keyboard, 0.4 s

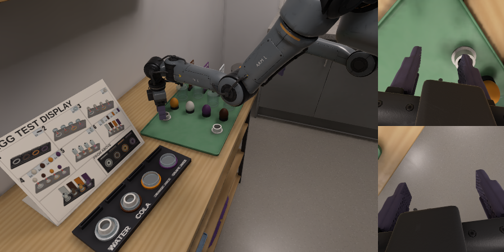R 402 588 1117, 0 100 0, 90 0 44, 94. L -147 606 848, 0 100 -1, -26 1 96, 54. Base. Camera 680, -3 63 78, 100 4 0

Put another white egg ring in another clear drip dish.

L> d7 f2 w47
